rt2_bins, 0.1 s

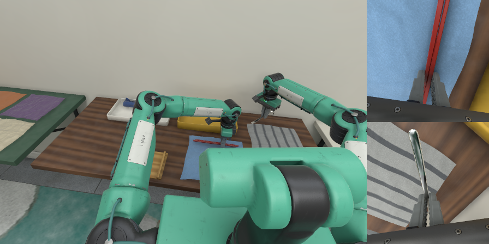R 799 -273 104, 8 -11 -99, 77 64 0, 6. L 636 -50 24, 0 0 -100, 100 -7 0, 12. Base. Camera -68 114 698, 78 5 -62, 9 -100 4

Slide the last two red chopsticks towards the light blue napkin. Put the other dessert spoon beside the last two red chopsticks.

0 128 128 128 128 128 128 242 129 128 126 128 128 128 233 128 128 128
